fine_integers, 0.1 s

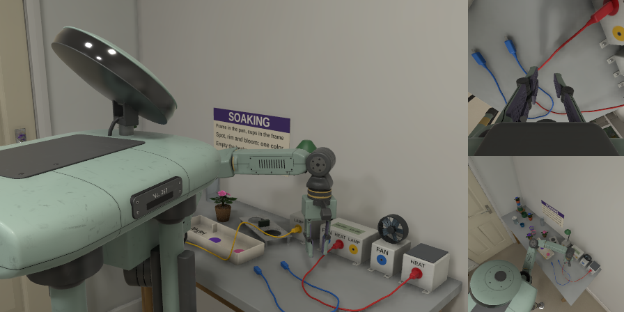R 603 -271 83, 1 0 -100, 49 -87 1, 29. Base. Camera -497 -547 603, 88 42 -23, 44 -90 0
60297,-27138,8322,30349,7890,116,2921,0,0,0

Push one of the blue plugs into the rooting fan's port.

60001,-22523,7922,29596,10523,8,2920,6,-1,1
